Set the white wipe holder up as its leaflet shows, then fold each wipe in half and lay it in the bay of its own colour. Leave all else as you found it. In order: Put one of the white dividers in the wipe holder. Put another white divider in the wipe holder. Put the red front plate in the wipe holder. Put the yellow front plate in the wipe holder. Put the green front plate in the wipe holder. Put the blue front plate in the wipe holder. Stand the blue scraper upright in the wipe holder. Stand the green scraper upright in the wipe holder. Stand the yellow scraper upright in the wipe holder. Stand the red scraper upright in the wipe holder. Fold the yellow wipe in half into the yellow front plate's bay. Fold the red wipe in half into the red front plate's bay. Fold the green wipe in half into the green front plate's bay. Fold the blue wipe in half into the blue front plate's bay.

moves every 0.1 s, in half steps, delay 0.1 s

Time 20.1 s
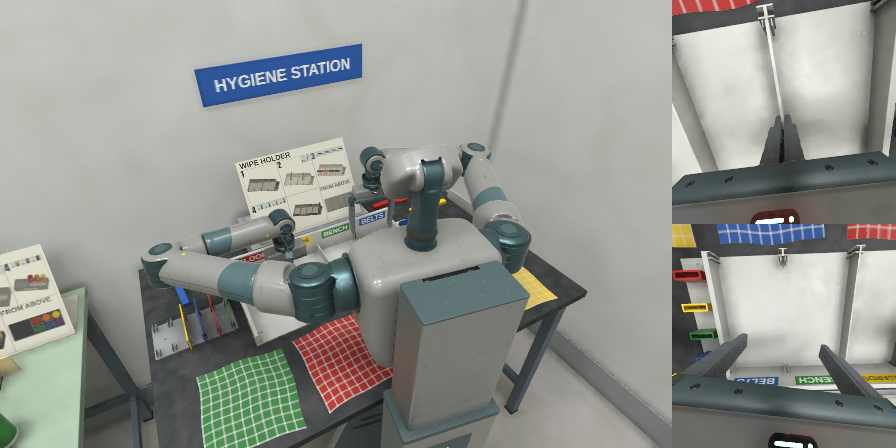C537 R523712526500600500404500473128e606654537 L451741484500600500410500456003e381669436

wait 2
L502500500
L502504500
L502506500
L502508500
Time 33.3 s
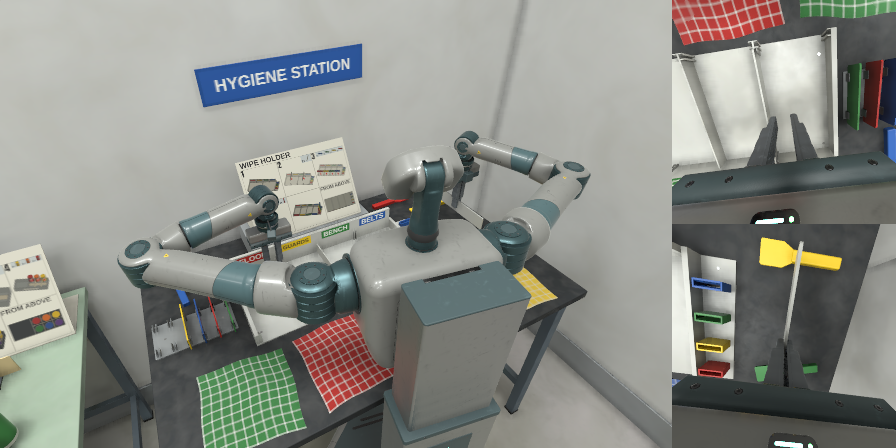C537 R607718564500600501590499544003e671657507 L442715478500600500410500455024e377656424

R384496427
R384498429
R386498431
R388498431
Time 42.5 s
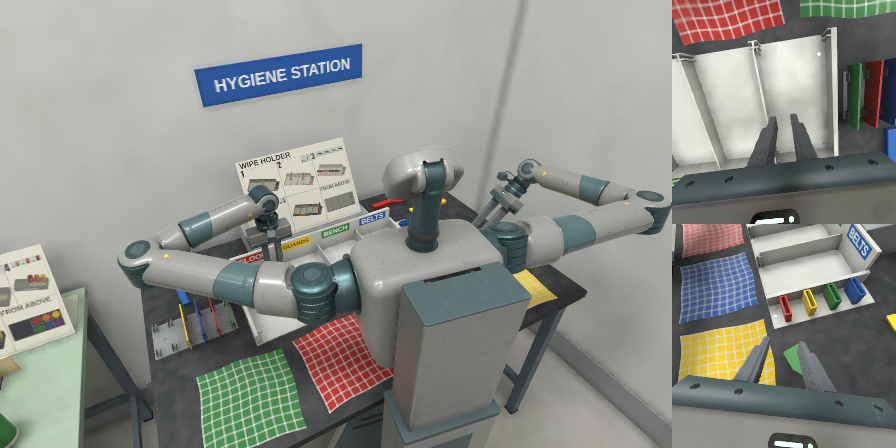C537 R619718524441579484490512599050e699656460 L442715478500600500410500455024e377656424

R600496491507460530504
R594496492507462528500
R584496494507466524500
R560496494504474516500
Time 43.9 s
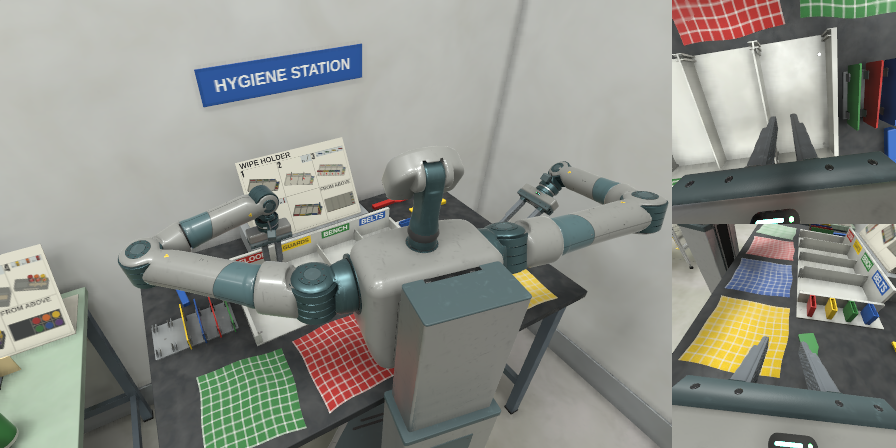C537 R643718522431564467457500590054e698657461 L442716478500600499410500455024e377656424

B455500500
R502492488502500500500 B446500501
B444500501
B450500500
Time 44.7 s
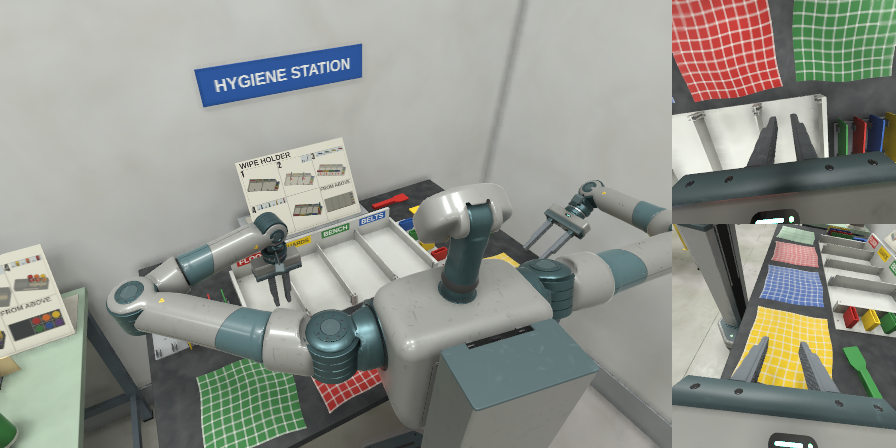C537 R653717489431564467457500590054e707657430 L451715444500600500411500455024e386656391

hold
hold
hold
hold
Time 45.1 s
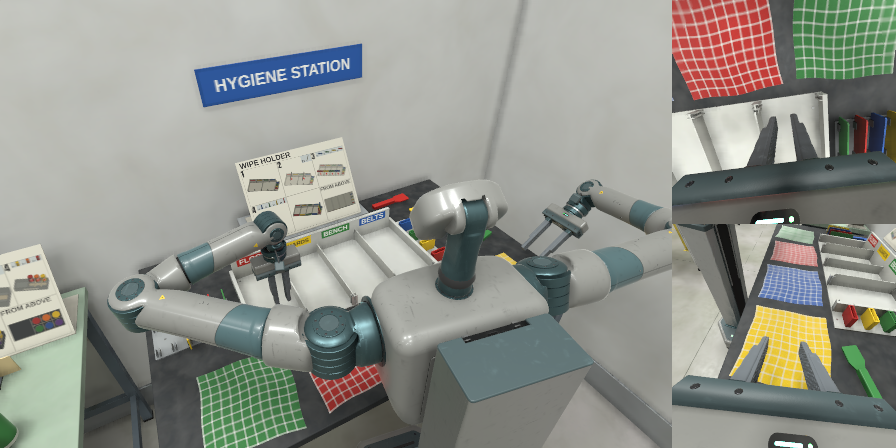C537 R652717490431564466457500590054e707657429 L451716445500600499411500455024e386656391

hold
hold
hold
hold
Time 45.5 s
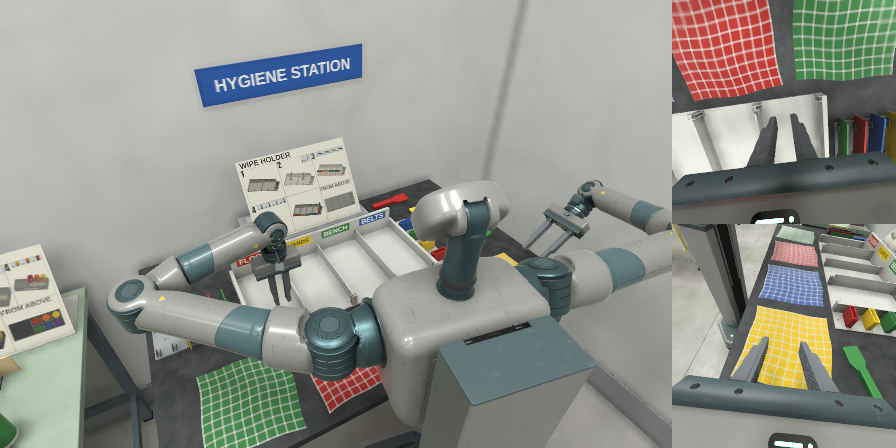C537 R652717490431564467457500590054e708657429 L451715445500600500411500455024e386656391

hold
L496500498
L488500500
L466504503
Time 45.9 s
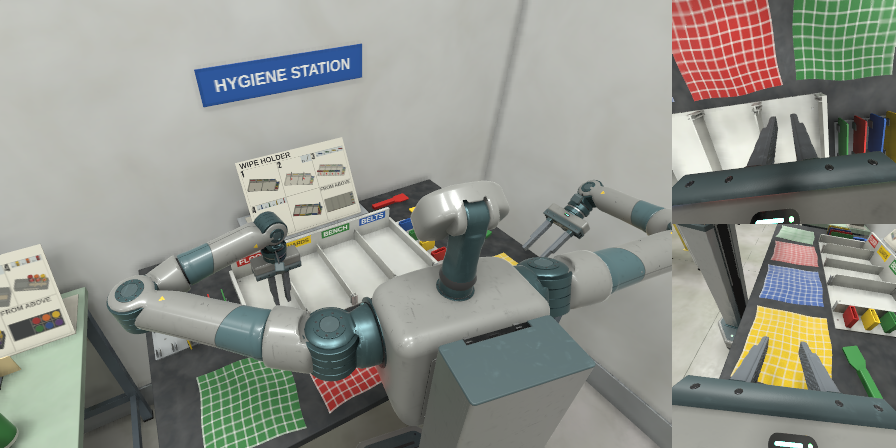C537 R652717490431564467457500590054e708657429 L451715445500600500410500455024e386656391

L444506505
L418508510
L400510513
L390512515
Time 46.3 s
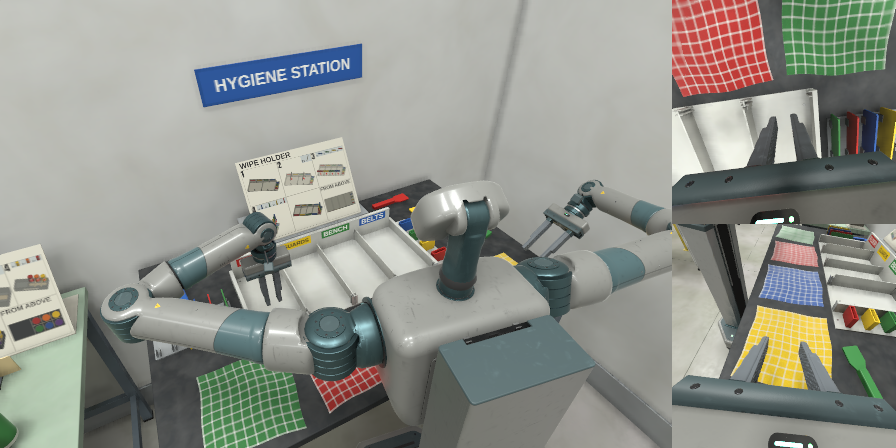C537 R652717490431564467457500590054e708657429 L442717446500600499411500455024e385657386

L386512515
L386512515
L384512515
L382512515
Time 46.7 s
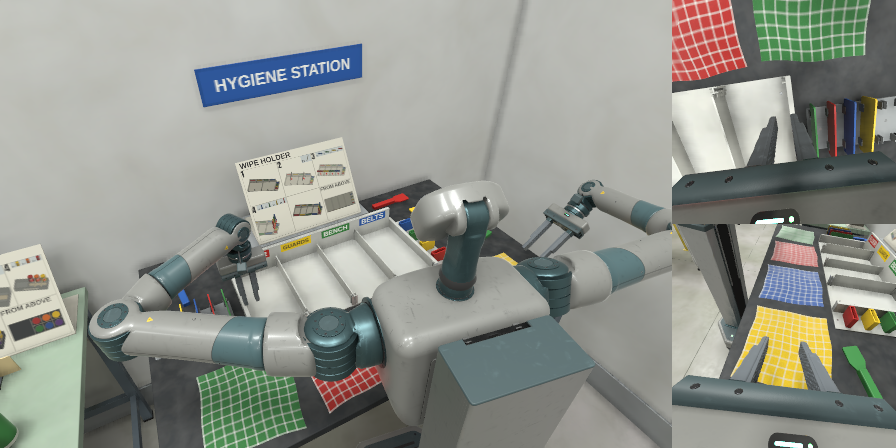C537 R652717490431564467457500590054e708657429 L424719449501600499410500455024e383658376

L382512515
L386514515e497498478
L394516515
L410526512502500502500
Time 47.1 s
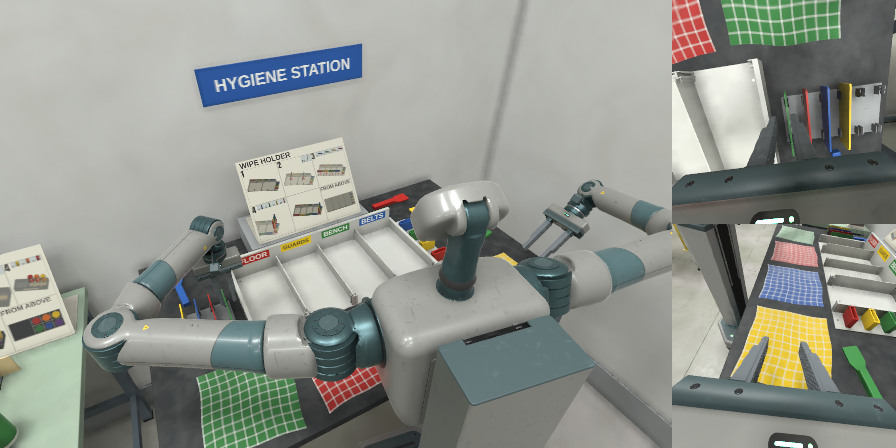C537 R652717490431564467457500590054e708657429 L406721452501600499410500455024e383659371

L426534508
L446542505
L462540503
L476530501
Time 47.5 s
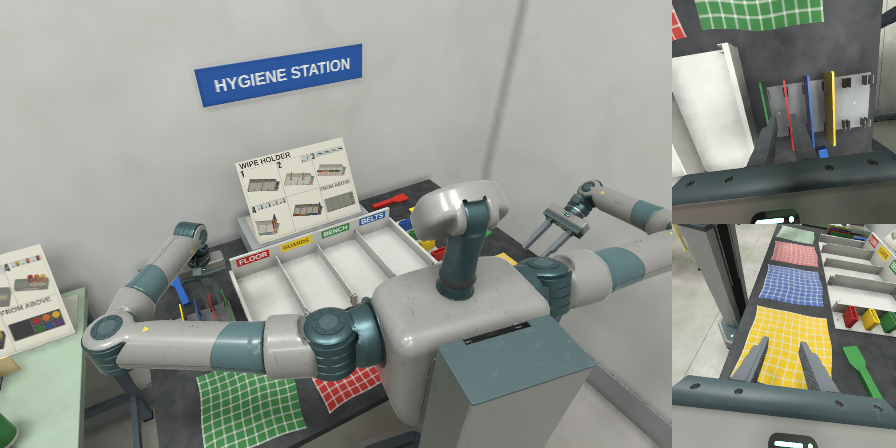C537 R652717490431564467457500590054e708657429 L395727453501600500410500455024e383659369

L488518500
hold
hold
hold
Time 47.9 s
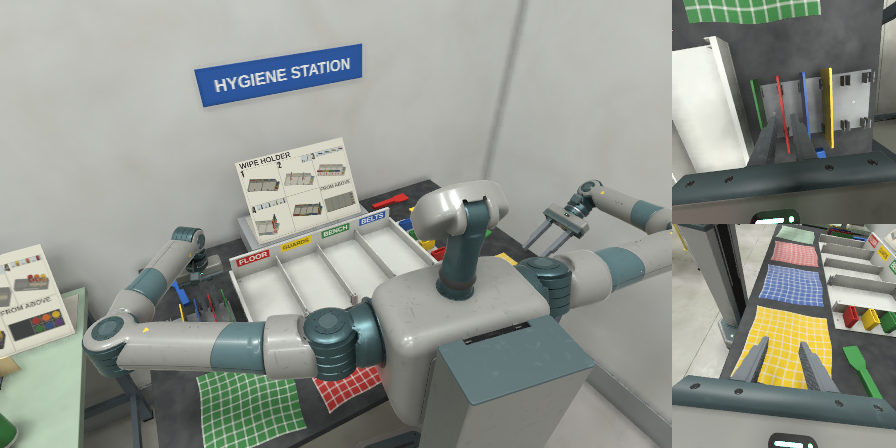C537 R652717490431564467457500590054e708657429 L392730454500600500410500455024e383660369

hold
hold
hold
L498500496
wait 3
L500498498
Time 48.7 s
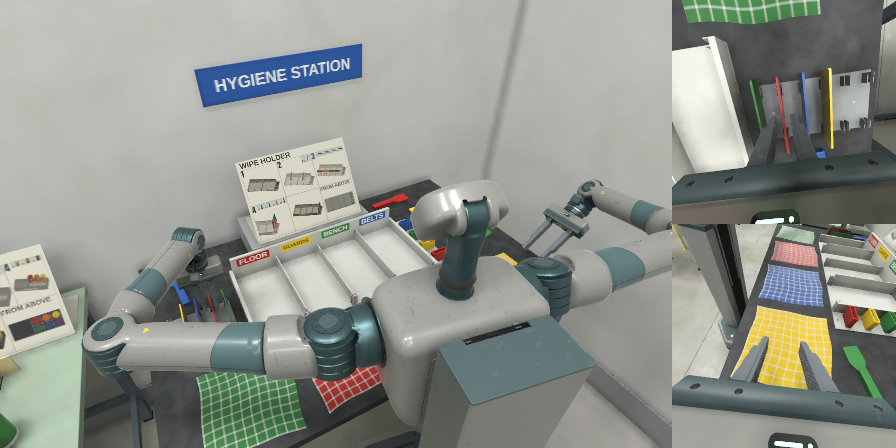C537 R652717490431564467457500590054e708657429 L392730453500600500410500455024e383661369

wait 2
L500500498
L500504498
L500514500
L500526500
L500536500
L502542500
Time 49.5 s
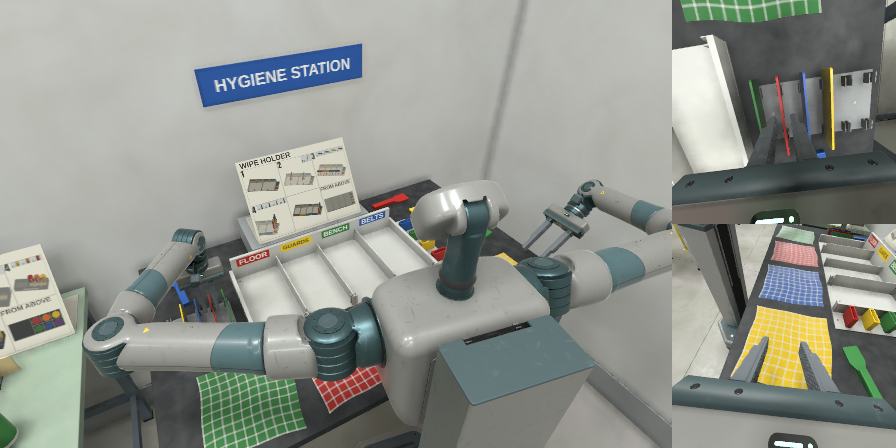C537 R652717490431564467457500590054e708657429 L392732454500600500410500455024e383661369

L502544500
L502540500
L500530498
L500518498
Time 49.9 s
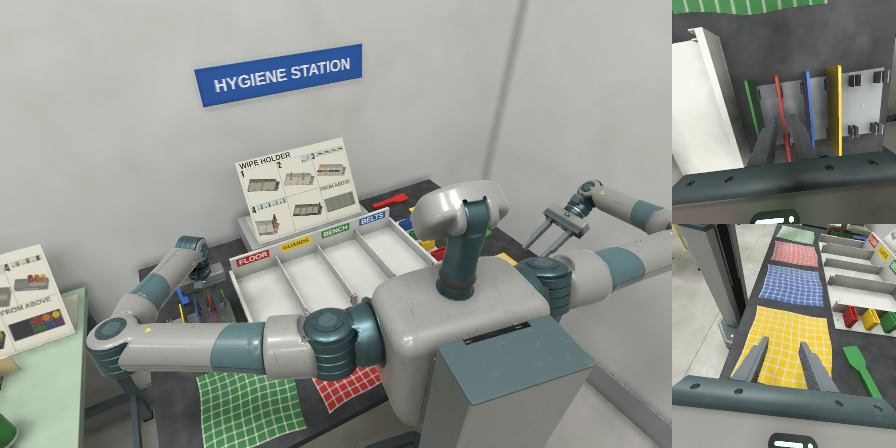C537 R652717490431564467457500590054e708657429 L392739454500600500410500455024e383663370

hold
hold
hold
L500498498500502500476
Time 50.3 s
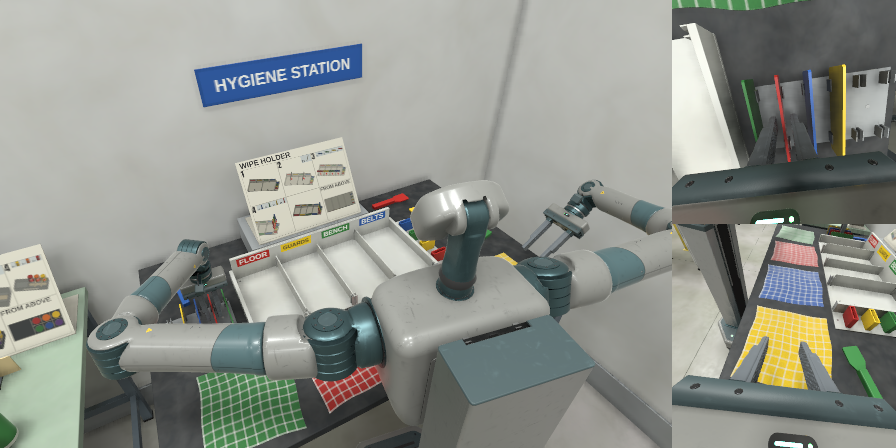C537 R652717490431564467457500590054e708657429 L392741454500600500410500455024e383664370

hold
hold
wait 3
L500496498
L500490498
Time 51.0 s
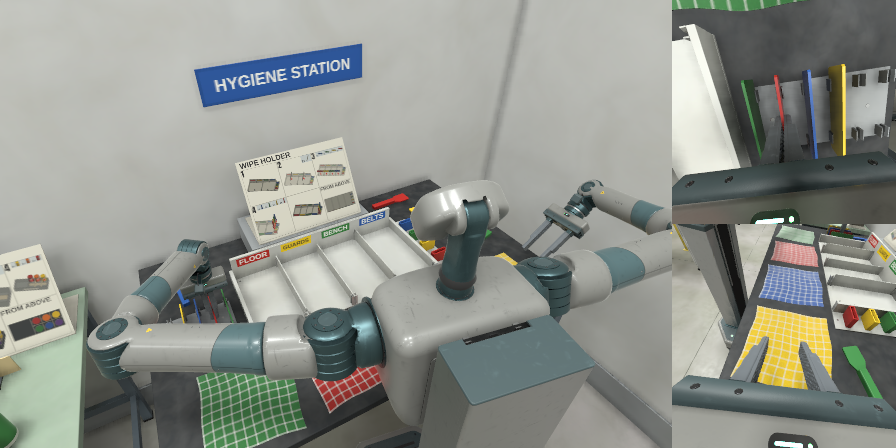C537 R652717490431564467457500590054e708657429 L392741454500600500410500456003e383664370

L500472498
L500454498
L500434498
L502424498500498500500
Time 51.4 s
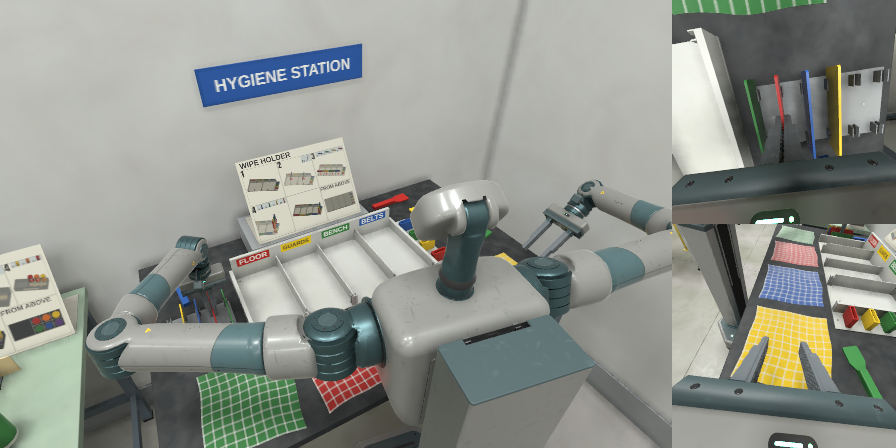C537 R652717490431564467457500590054e708657429 L392737454500600500410500456003e383663369

L512422494500492500500
L526428491500486500500
L546442487500476500500e498480502
L562456484500466498500
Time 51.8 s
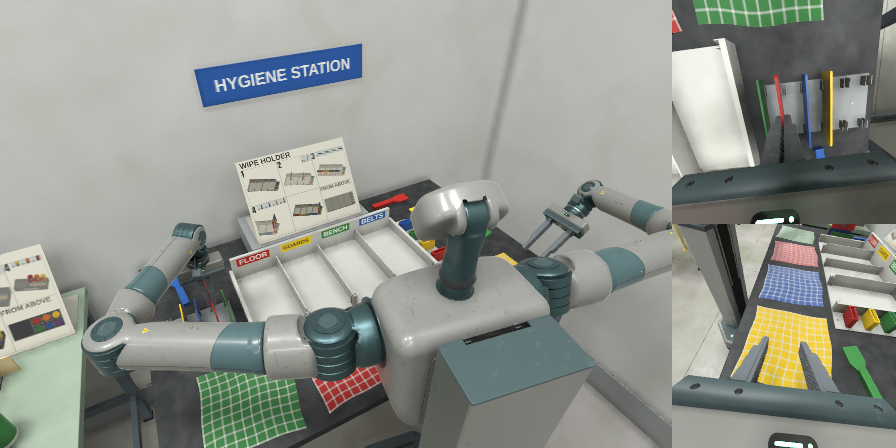C537 R652717490431564467457500590054e708657429 L395725453500600500412500452003e383660369

L568472482500456498500
L568486482500452498500
L564494482500450498500
L560498484500450498500
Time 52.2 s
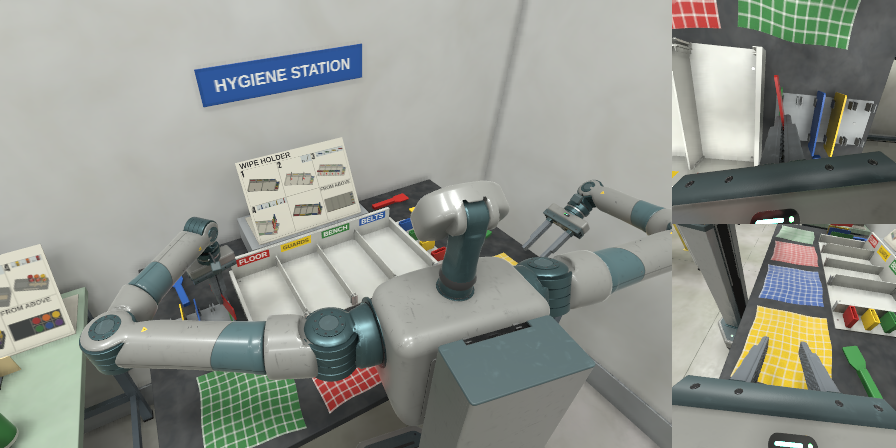C537 R652717490431564467457500590054e708657429 L405721451500600501426500433003e383658369

L556500485500450498500
L556500485500450498500
L556500485500448498500
L556500485500448500500
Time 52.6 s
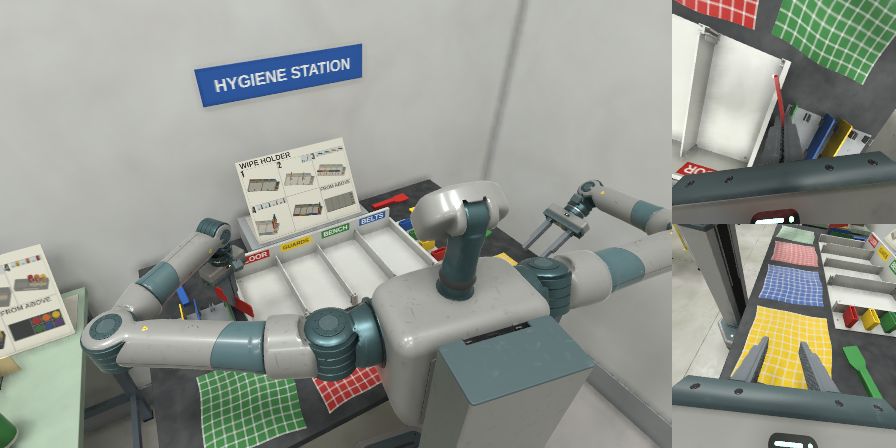C537 R652717490431564467457500590054e708657429 L414721449500600501447500415003e383658369

L556500485500448500500
L554500485500448500500
L554500485500450498500
L554500485500450498500e500496518
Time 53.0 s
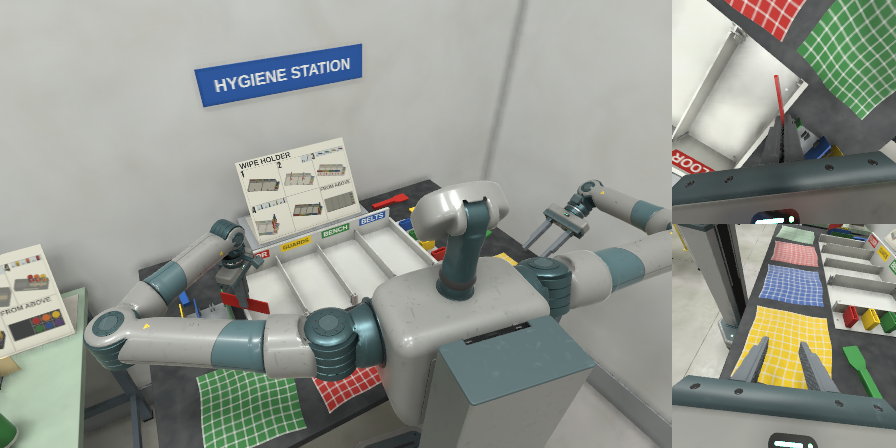C537 R652717490431564467457500590054e708657429 L423721447499600501474500404003e383659371

L556500485500450498500
L556500485500450498500
L556500485500448498500
L556500485500448498500
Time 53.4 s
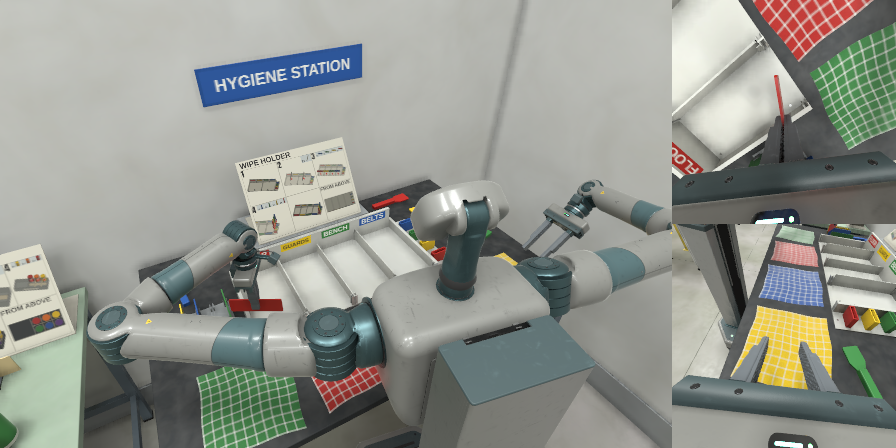C537 R652717490431564467457500590054e708657429 L432721445500600500501500400003e383658374

L556500485500450498500
L554500485500452500500
L552504485500454500500
L548510487500458500500
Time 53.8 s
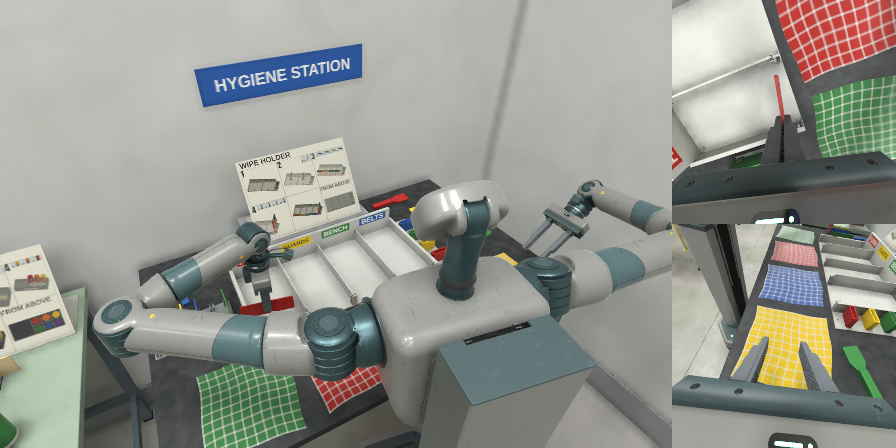C537 R652717490431564467457500590054e708657429 L441721443500600501528501404003e384659379

L542520489500470498500
L534530491500482498500
L526536491e504512518
L520536491e502512512
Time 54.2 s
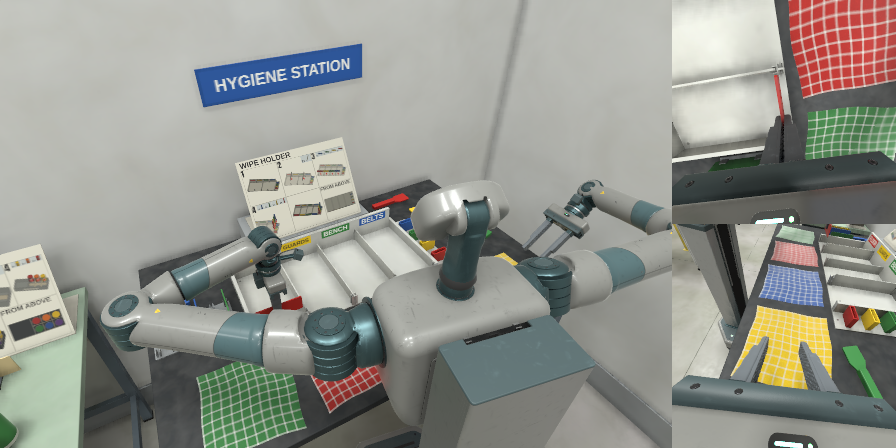C537 R652717490431564467457500590054e708657429 L447725441500600500544500410003e384660383

L512526494e502508508
L508516496e504506510
hold
hold
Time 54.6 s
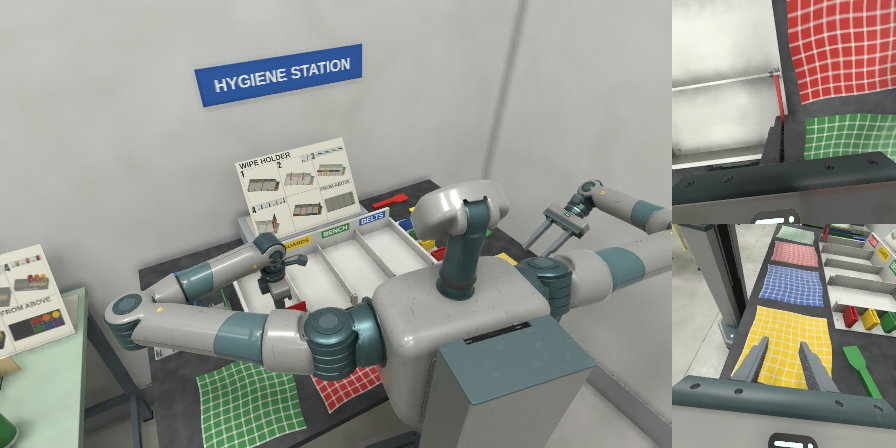C537 R652717490431564467457500590054e708657429 L450729441500600500544500410003e385662385

L500500498
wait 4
L498500498
L498504498
L498508498
L498514496500498502500
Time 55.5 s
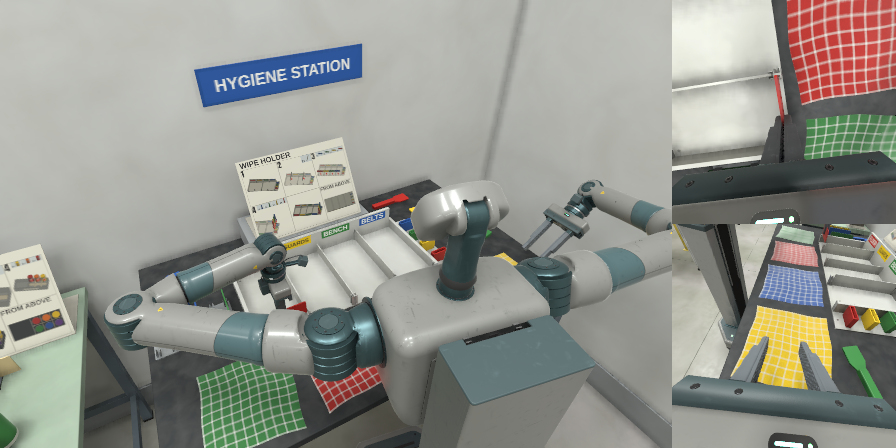C537 R652717490431564467457500590054e708657429 L450730441500600500544500410003e385662385

L498516496
L498518498
L498520498500500500500
L500524498
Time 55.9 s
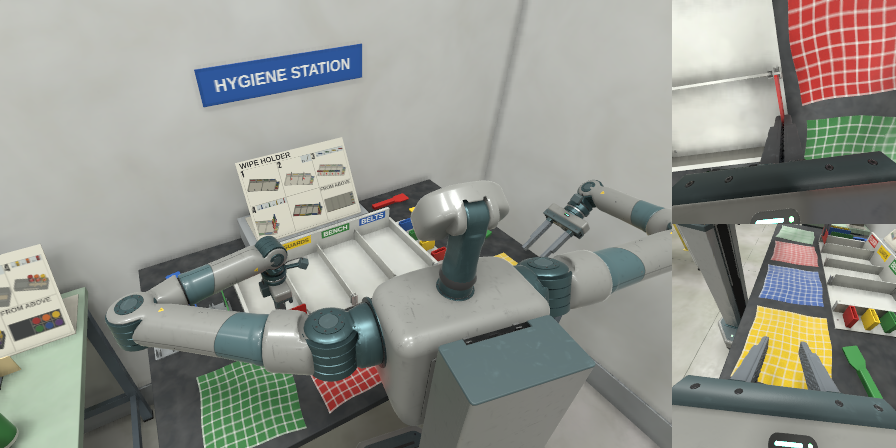C537 R652717490431564467457500590054e708657429 L450732441500600500545500411003e385663385

L500528498
L500530498
L500532498
L498530498
